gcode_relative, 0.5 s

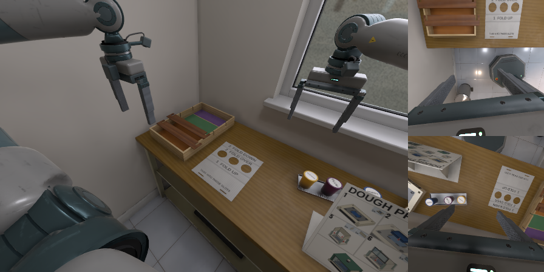R 709 4 346, 0 -1 -100, 0 100 -1, 128. L 368 490 381, 0 -1 -100, 0 -100 1, 128. Base. Camera 128 57 652, 63 44 -64, 57 -82 0

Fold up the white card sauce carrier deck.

T1 G91 G1 X-1.5 Y-2.6 Z1.1 A0.0 B-0.1 C0.0 S128.0
T2 G91 G1 X-1.7 Y-2.6 Z1.7 A0.0 B-0.1 C0.0 S128.0
M100 (base) 7.5 9.5 1.2
